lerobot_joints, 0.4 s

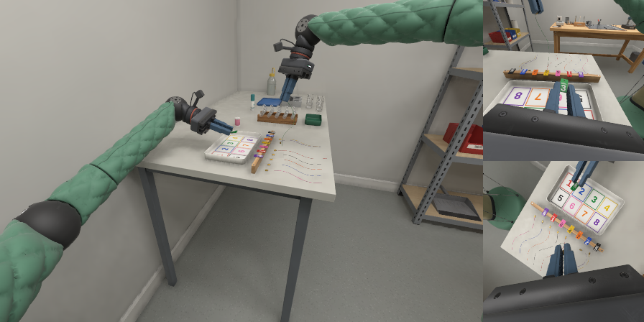R joints -34 130 37 85 142 -84 100, 783 -447 195, -4 35 -93, 99 12 0, 5. L joints 78 2 -57 58 131 -87 100, 837 -259 85, -59 -75 -30, -74 65 -18, 14. Torso joints 356. Camera 147 -38 343, 82 -32 -47, -37 -93 0
{"right_j1.pos": -33.7, "right_j2.pos": 129.7, "right_j3.pos": 36.6, "right_j4.pos": 85.3, "right_j5.pos": 142.5, "right_j6.pos": -84.4, "right_j7.pos": 100.0, "right_grip.pos": 4, "left_j1.pos": 77.5, "left_j2.pos": 1.9, "left_j3.pos": -56.9, "left_j4.pos": 58.1, "left_j5.pos": 131.2, "left_j6.pos": -87.5, "left_j7.pos": 99.9, "left_grip.pos": 13, "t1.pos": 355.8}

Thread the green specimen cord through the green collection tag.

{"right_j1.pos": -30.5, "right_j2.pos": 127.1, "right_j3.pos": 38.4, "right_j4.pos": 86.7, "right_j5.pos": 150.1, "right_j6.pos": -79.2, "right_j7.pos": 113.6, "right_grip.pos": 5, "left_j1.pos": 77.4, "left_j2.pos": 1.7, "left_j3.pos": -56.9, "left_j4.pos": 58.4, "left_j5.pos": 131.1, "left_j6.pos": -87.1, "left_j7.pos": 100.1, "left_grip.pos": 9, "t1.pos": 355.5}
